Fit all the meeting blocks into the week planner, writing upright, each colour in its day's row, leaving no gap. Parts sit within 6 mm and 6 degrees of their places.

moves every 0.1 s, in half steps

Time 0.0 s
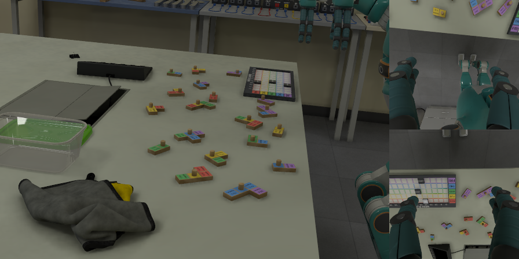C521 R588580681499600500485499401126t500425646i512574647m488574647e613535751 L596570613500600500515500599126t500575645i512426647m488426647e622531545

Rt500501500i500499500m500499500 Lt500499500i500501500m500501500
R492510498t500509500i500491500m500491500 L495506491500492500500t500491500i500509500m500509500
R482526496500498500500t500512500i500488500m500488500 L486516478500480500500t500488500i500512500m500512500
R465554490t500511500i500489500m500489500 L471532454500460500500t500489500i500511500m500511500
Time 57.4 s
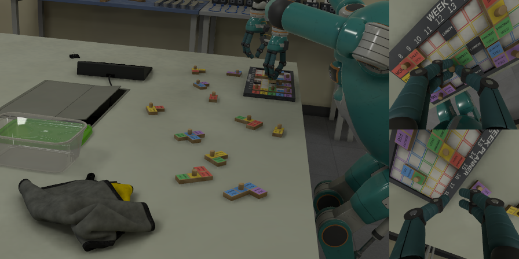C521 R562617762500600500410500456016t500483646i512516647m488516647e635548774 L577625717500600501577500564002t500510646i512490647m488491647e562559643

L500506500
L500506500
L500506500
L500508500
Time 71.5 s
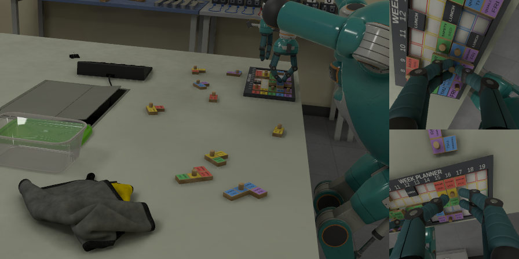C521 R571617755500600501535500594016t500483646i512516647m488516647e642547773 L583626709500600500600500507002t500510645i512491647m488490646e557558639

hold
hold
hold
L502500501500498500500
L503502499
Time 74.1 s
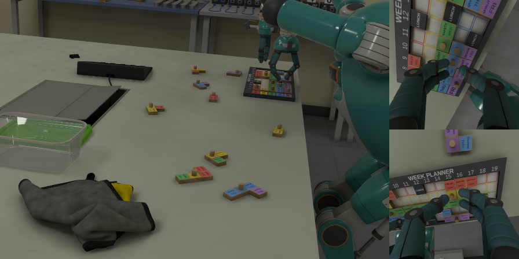C521 R568617749500600501529499596016t500483646i512516647m488516647e638547773 L583622708500600500600500508016t500517645i512484646m488484646e557557639

R496500485500496500500 L476480461500490500500
R494502484498496499500 L456490427500482500500
R493502481498496499500 L440494400500476500500
R489500471500492500500 L436496385498474499500
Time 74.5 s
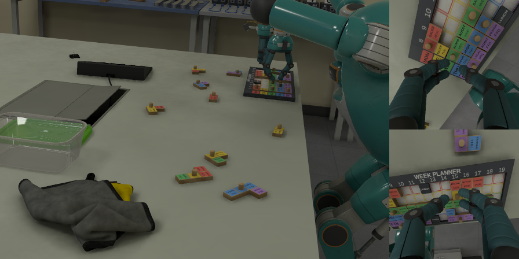C521 R567617745500600500526500597016t500483646i512516647m488516647e635548773 L572620691500600501597500522016t500517645i512484646m488484646e546553624

R484502453500486500500 L439496384498474499500
R476504418500478500500 L441498383498474499500
R468506388500472500500 L442498381498474499500e464484376
R466506372500468500500e386510481 L443498379498474499500
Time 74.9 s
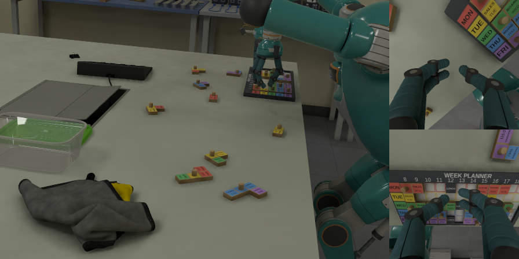C521 R561618725500600500508500600016t500483646i512516647m488516647e621550773 L559620665500600500591500541016t500517645i512484646m488484646e535551598

R470504369500466500500 L447498381498474499500
R474504369499466502500 L449500380500474500500
R479508369500466500500 L452500379500474500500
R482506366498466499500e382510431 L453500377498474499500
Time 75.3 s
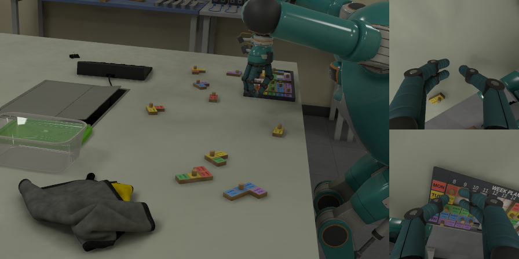C521 R556620696500600501482499598016t500483646i512516647m488516647e593553763 L548619638500600501581499559016t500517645i512484646m488484646e534550568

R487506366498466499500e389504416 L456500376498474499500
R490506368499468502500 L458500375497472501500
R494506365499468502500 L460500376497474501500
R497506367498466499500 L463502375498474499500e570494387
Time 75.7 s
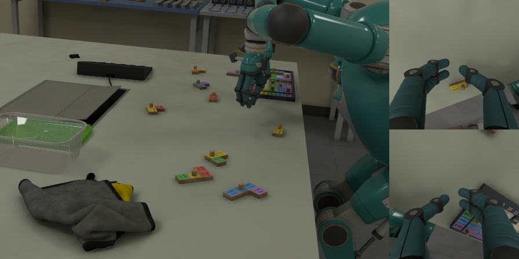C521 R553621666500600501458499591016t500483646i512516647m488516647e570555742 L539620611500600500568500574016t500517645i512484646m488484646e545550540

R504506367498466499500 L465502374500474500500e581490396
R508506367498466499500 L468502373500474500500
R511506366497466501500 L470502374500474500500
R515506366497466501500e469500371 L471500372498474499500
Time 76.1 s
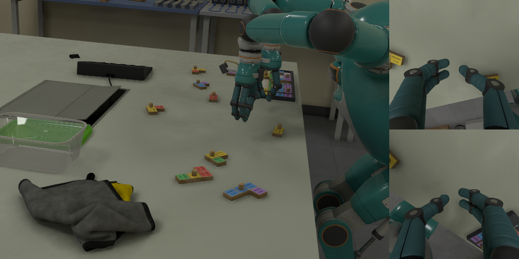C521 R555622637500600500436500577016t500483646i512516647m488516647e557557715 L532620583500600501552499586016t500517645i512484646m488484646e564549519

R519506368500466500500e480502370 L473502371498474499500
R522506369500466500500e492508369 L478504371499474502500
R526506376497468501500e503508378 L480504372499474502500
R522504404497476501500 L480504372498474499500
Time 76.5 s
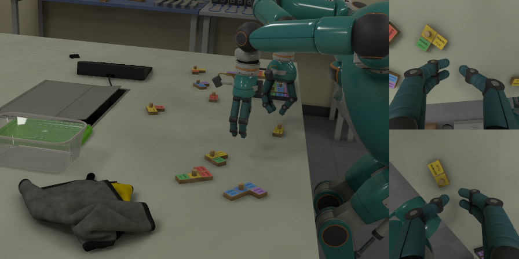C521 R560624609500600500419500559016t500483646i512516647m488516647e555558686 L527621554500600500533500594016t500517645i512484646m488484646e582548508

R515504439498486499500 L482504371498474499500
R506512472500494500500 L486504373500472500500
R502520492499498502500 L488506372499472502500
R499516502 L489508370497474501500
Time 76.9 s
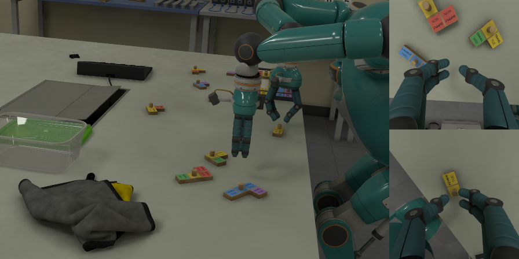C521 R561627604500600500417500555016t500483646i512516647m488516647e556560677 L523622526500600500513500599016t500517645i512484646m488484646e593547505

R499506502 L491508375498476499500
L495508405500482500500
L497512439499488502500
L499518473
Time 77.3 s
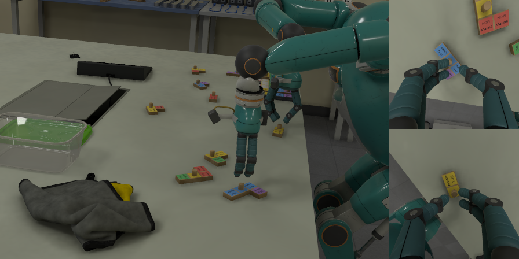C521 R561627604500600500417500555016t500483646i512516647m488516647e556560677 L522624508500600500501500600016t500517645i512484646m488484646e595547504

L499522493
L500516500
hold
hold
hold
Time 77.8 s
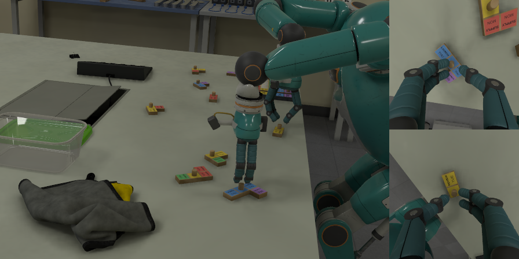C521 R561627604500600500417500555016t500483646i512516647m488516647e556560677 L522627507500600500501500600016t500517645i512484647m488484646e594547504

R501504498 L501504498
R503510497t500506500i500495500m500495500 L503508497t500496500i500504500m500504500
R503518499i500494500 L503516497t500495500i500505500m500505500
R502522501t500506500i500494500m500494500 L501520498t500495500
